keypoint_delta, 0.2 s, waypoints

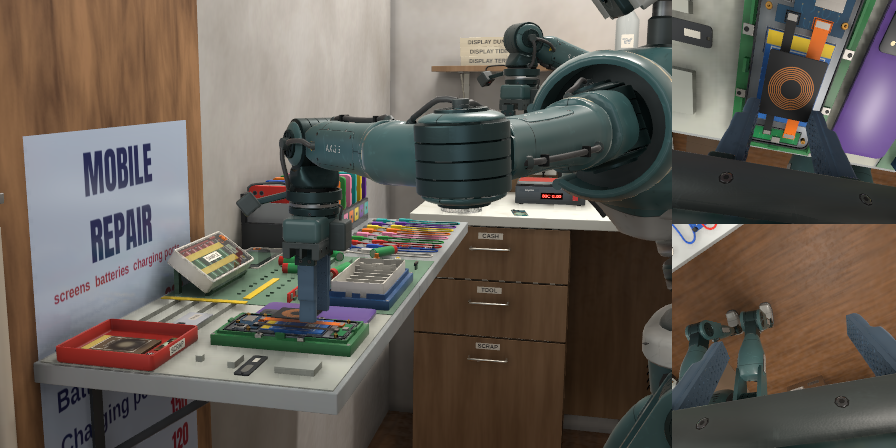R 361 129 1635, -1 100 0, 52 0 86, 110. L -29 283 1017, -1 100 0, 27 0 96, 45. Base. Camera 1230, 0 17 99, 100 1 0

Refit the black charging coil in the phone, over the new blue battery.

R500500500 L500502500496500489503500511 B500500500
